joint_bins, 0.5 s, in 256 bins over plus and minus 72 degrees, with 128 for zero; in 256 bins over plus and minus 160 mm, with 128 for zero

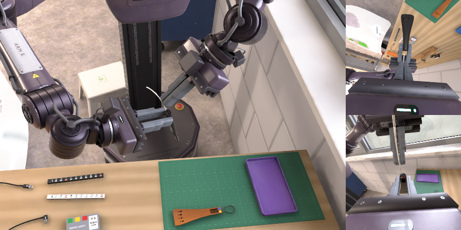R joints 99 42 -111 67 -5 77 -95, 603 -97 268, -20 94 -26, 98 17 -13, 17. L joints 109 11 -86 56 -68 37 73, 607 -89 329, 2 -69 -73, 98 17 -13, 1. Torso joints 662. Camera 1047 -225 836, -60 20 -77, 29 96 3

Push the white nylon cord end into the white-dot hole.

128 128 128 128 128 128 128 0 127 130 129 131 128 127 128 9 128
